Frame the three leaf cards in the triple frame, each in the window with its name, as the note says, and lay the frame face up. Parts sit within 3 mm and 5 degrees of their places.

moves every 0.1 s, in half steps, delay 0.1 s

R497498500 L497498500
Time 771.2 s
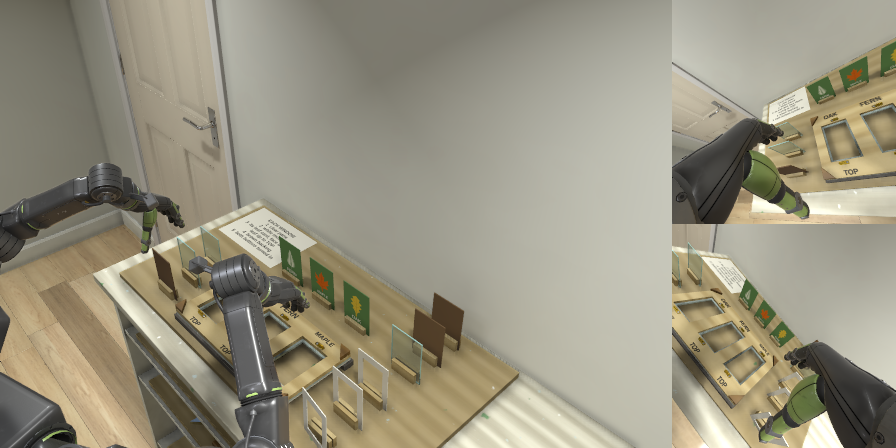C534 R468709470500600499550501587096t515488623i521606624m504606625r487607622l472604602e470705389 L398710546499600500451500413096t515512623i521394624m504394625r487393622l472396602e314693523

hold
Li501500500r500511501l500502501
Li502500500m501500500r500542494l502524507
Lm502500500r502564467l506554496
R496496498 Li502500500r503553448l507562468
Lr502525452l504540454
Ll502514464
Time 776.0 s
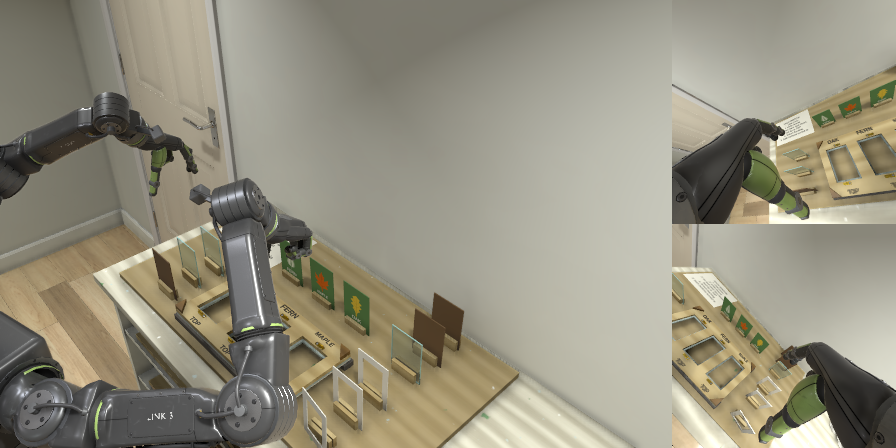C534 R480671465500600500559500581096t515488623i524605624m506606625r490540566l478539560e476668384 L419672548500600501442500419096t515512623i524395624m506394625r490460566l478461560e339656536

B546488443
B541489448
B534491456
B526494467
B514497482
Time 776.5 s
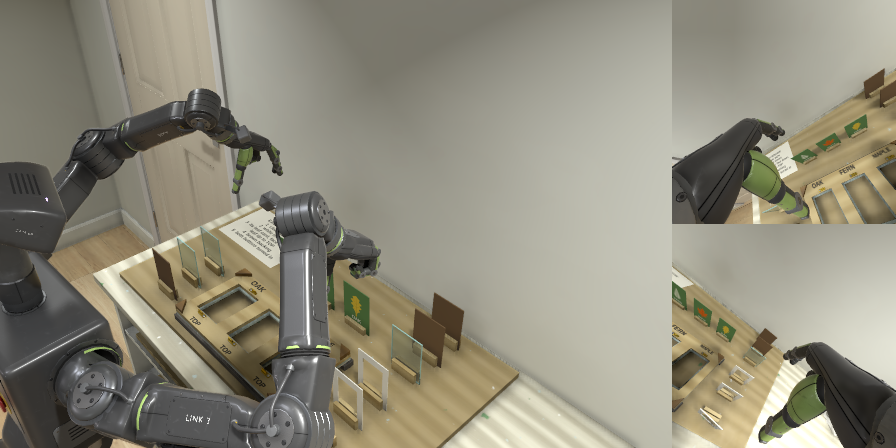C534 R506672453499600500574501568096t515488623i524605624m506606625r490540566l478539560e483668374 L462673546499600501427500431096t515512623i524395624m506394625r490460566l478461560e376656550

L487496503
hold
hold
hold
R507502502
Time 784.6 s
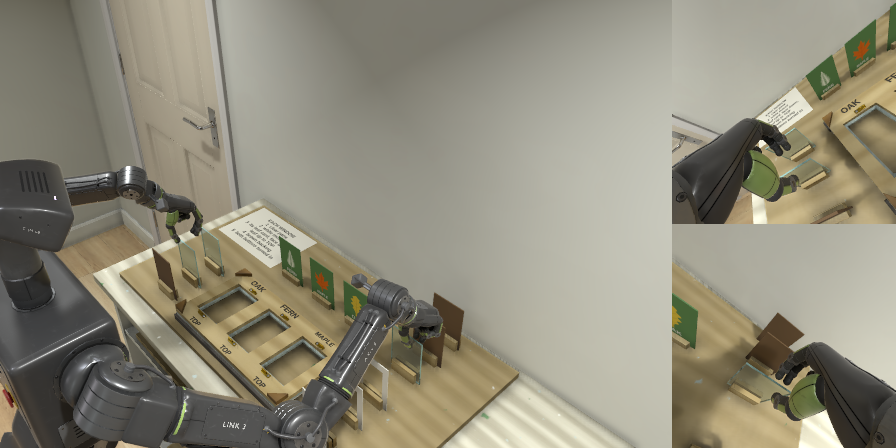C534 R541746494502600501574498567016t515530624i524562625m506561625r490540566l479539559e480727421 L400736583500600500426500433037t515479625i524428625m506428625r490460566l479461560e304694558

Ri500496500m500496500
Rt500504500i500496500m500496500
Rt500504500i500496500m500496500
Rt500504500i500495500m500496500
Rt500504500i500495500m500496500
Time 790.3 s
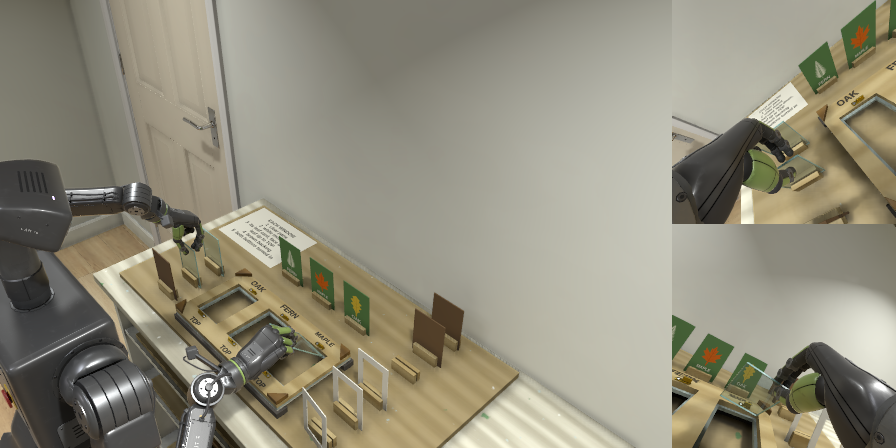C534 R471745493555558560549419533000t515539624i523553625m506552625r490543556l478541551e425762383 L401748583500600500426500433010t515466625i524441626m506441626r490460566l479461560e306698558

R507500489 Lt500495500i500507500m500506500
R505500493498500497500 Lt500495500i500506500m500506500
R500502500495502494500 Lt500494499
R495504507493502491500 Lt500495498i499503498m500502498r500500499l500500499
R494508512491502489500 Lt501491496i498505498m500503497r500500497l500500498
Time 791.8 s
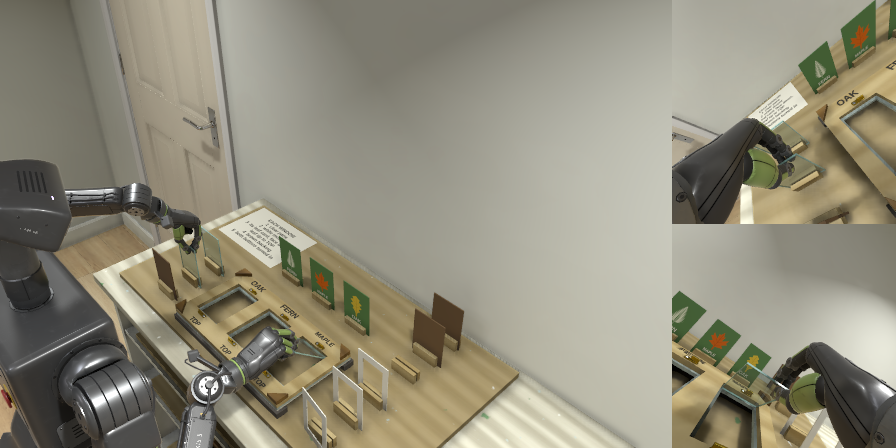C534 R471750493556567549549426546001t515538624i524553625m506554625r490543556l478541551e429762386 L401748583501600500426500433000t515461624i524448626m507447625r490459558l478460553e306697558

R489538489475500527500t500482500i500516500m500519500r500498504l500499502 L500458497r500499498l500499498
R491542489475500527500t500483500i499514500m500517500r500499504l501498505e516500518 L501444494503500500500e500482503
R496534495475500527500i500514500r500498507l500499504e525500529 L503436485506500498500
R503522500475500527500t500495500 L511440471506500495500r500498499
R503512500477500526500r500500504l500500502 L524460453513502490500
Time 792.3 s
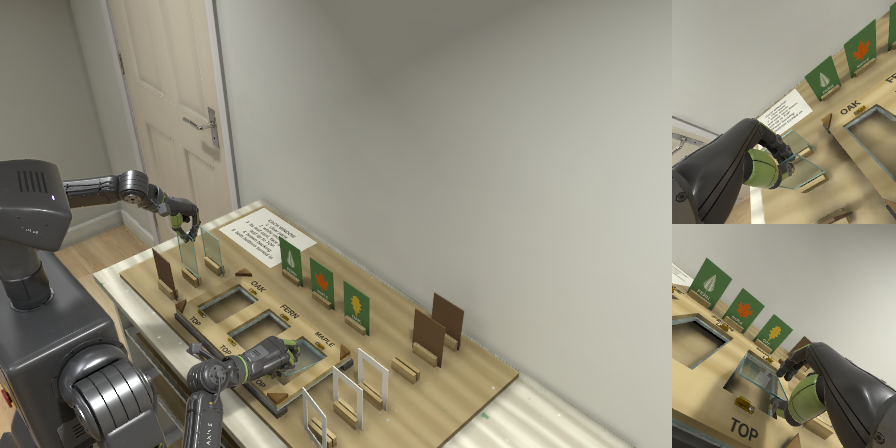C534 R469761490536589529565454560036t515520624i523570625m506572625r490541561l478540555e435762393 L402735582502600503426503433000t515461624i524448626m507447625r490458556l478459551e306694558

R502504499479500525500r500500502 L535482437519502485500
R496498495482500519500r500500502 L537496430522502483500
R491498492487500516500r500500502l501500502 L535500429522502483500
R489498489490500510500t500502500r500500502 L532500434522502483500
R491492489493500508500 L530502441521502481500
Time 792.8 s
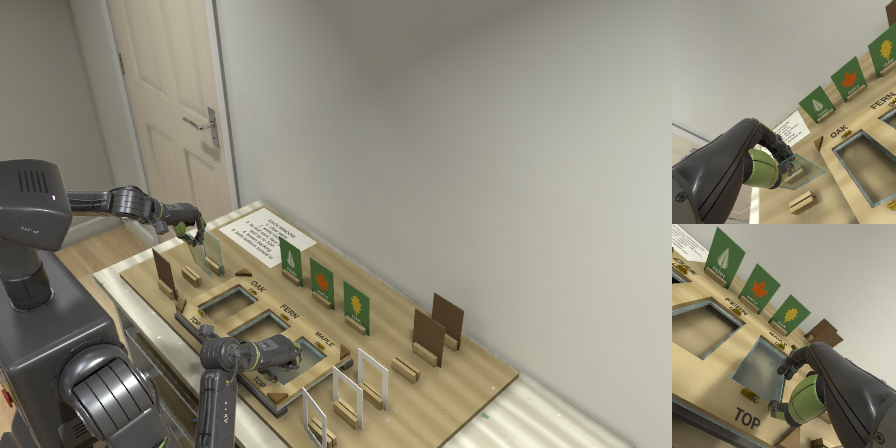C534 R467763489518598513572478566038t515519624i524573625m506572625r490541565l478540558e438762402 L412731566517596521427526437000t515461624i524448626m507447625r490457556l478459551e311699560

R495478491l500500501 L531504452521502481500
R501462492 L530506464521502481500
R511440479498502501500l500499501 L532508470521502481500
R522422460498504504500 L533508471521502481500e536538500
R535418444496506508500 L529506469522502480500
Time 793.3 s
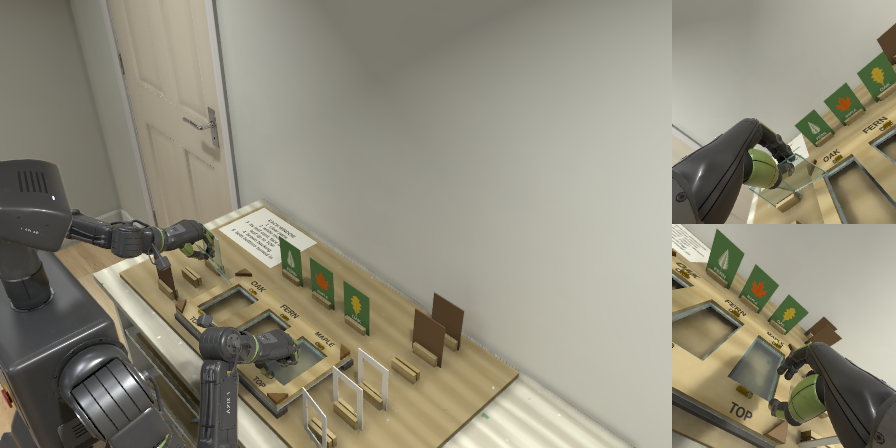C534 R468752485515598510573482566037t516521624i524573625m506572625r490541566l478539559e443760408 L421733555534586538433550446000t515461624i524448626m507447625r490457556l478459551e321709561

R546426438495506509500e561470523 L524506466521502481500
R545442441495506507500e580456488 L514506466518500484500
R542460447495506507500e599438445 L506506469514500486500
R539470449495506507500e591432428 L504506469513502487500
R540478435495508507500e565438411 L498512471513502487500
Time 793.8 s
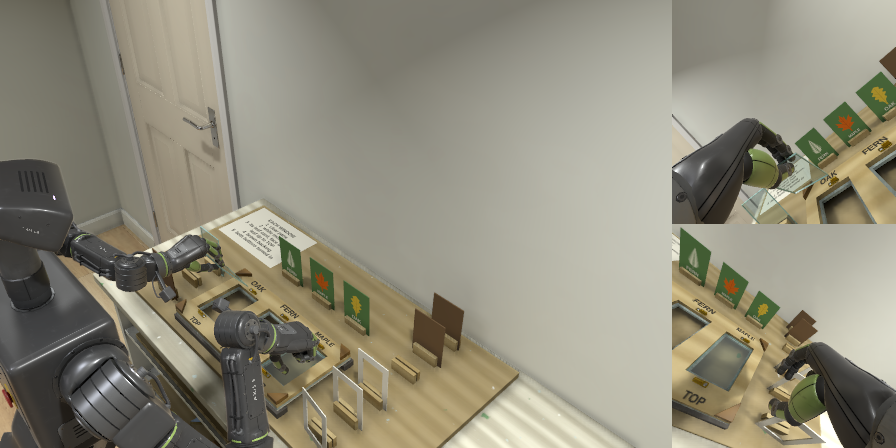C534 R479737470508600505578490562037t515521624i524573625m506572625r490541566l478539560e465747401 L426735547547572550442568456000t515461624i524448626m507447625r490457556l478459551e326720558

R541490419495508509500e539440388 L490520475514500486500
R535496419495508509500e522440383 L491524482513500487500
R526496429496506508500e511440395 L497526490511500491500
R517496451497504505500e503452423 L499522496508500494500t502488496m499506497
R513498472498504504500e500468454 L499516498506502495500
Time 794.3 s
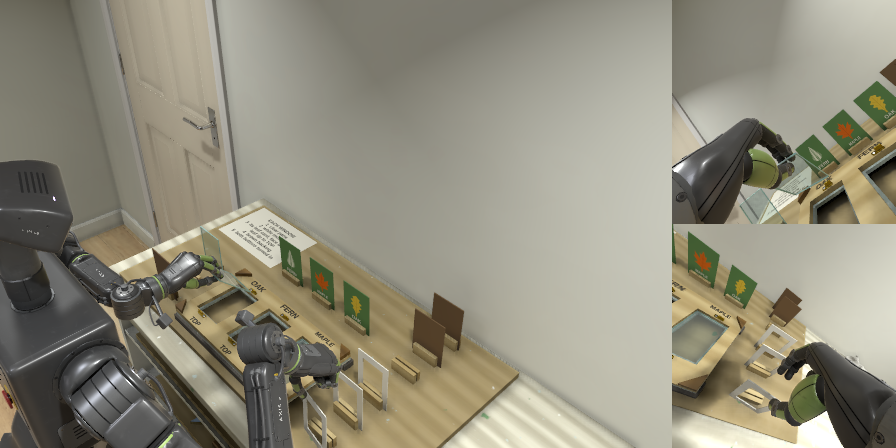C534 R488735450501600501582499557037t515521624i524573625m506572625r490541566l478539560e471731374 L425740542554561558449579465000t515460624i524448626m507447625r490457556l478459551e325726554

R507498487e499482476
L497502502
hold
hold
hold
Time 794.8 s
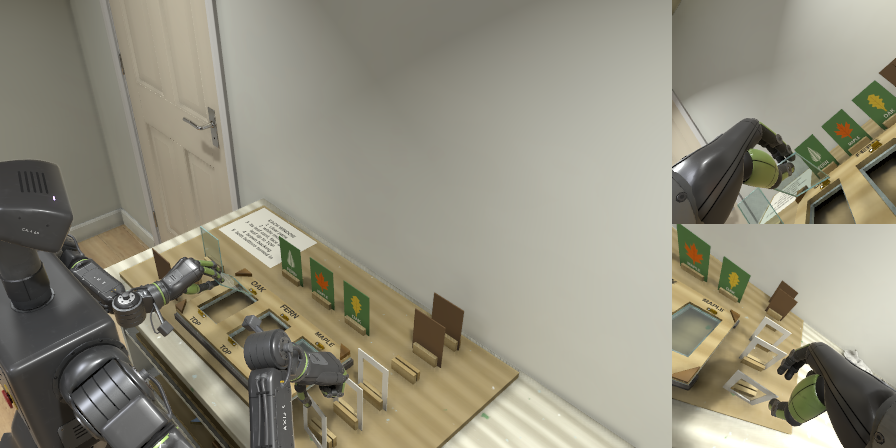C534 R490735448500600500583500556037t515521624i524573625m506572625r490541566l478539560e471729371 L425742543556559558450580467000t515460624i524447626m506447625r490457556l478459551e324727554

hold
hold
R497498500 L498496501
hold
L497498500
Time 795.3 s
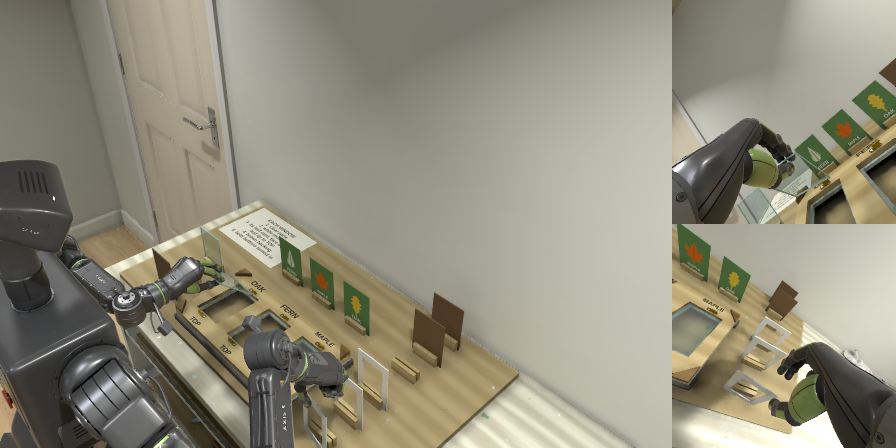C534 R490735448500600500583500556037t515521624i524573625m506572625r490541566l478539560e471729371 L425742543556559558450580467000t515460624i524447626m506447625r490457556l478459551e324726554

R497498500
hold
R497500500t500503500i500497500m500496500 L497498500
R497506500t500505500i500495500m500495500 L497500500
R497512500498502501500m500495500e500492490 L499504498
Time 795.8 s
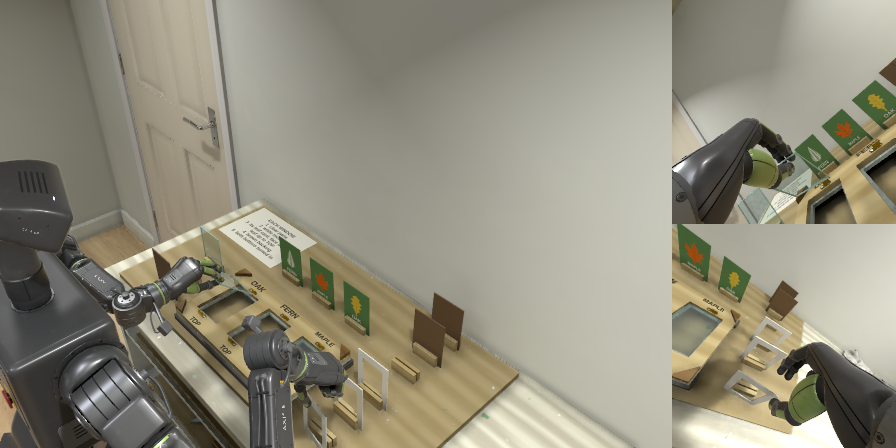C534 R490736448500600500583500556032t516523624i524570625m506569625r490541566l478539560e470729370 L425742543556559558450580467000t515460624i524447626m506447625r490457556l478459551e324726554

R497524502t499504500i500495500m500495500e500484484 L499508496502500499500
R498534504497504500500t499504500i500495500m500495500e498492484 L501510494
R497536500t500504500m500495500e489504489 L501510494
R499530498t500504500i500495500m500495500 L501508494503500500500
R497522500t500504500i500495500m500495500 L500512497
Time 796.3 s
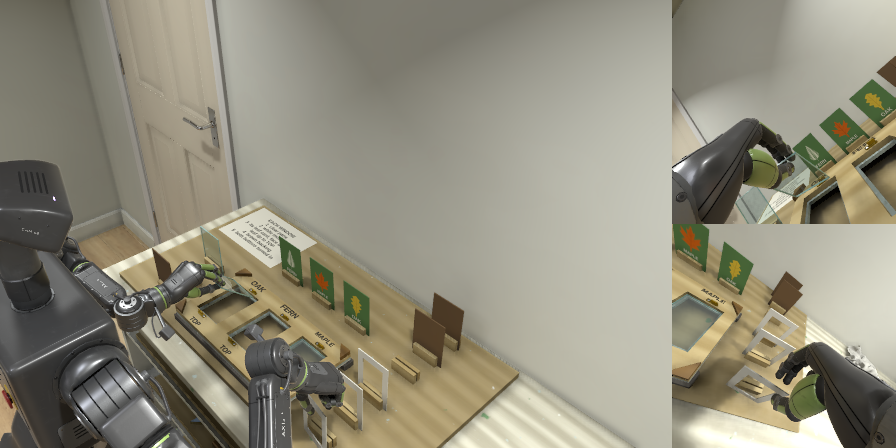C534 R490744449499600498584502554019t515529624i524563625m506562625r490541566l478539560e468729367 L426745542556558559450581468000t515460624i524447626m506447625r490457556l478459551e325728553

R497514500t500504500i500495500m500495500 L499516498502500499500
Rt500504500i500495500m500495500 L500512497
Rt500504500i500495500m500495500 L504506492500502497500
Rt500504500i500495500m500495500 L505500491499502496500
Rt500505500i500495500m500495500 L502498493
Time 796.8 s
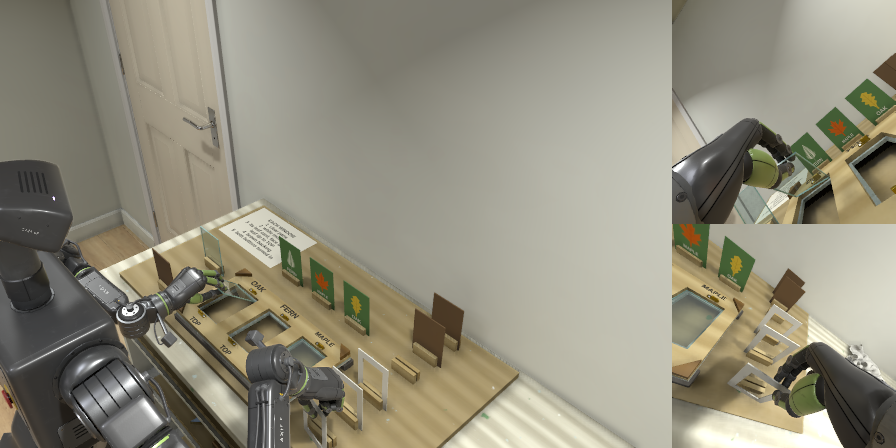C534 R490746449499600498584502554005t515535624i524556626m506555625r490541566l478539560e467729366 L427748541558557559452582469000t515460624i524447626m506447625r490457556l478459551e326731552

Rt500505500i500495500m500496500 L498500501495500494500
Rt500505500 L495504507493502491500
Rt500502499i500499499m500498499 L493508513491502489500
Rt500507497i499497498m499496497r500500498l501500499 L494510515491502489500
Rt501511496i498496498m499494497r500500497l501501497 L496506511
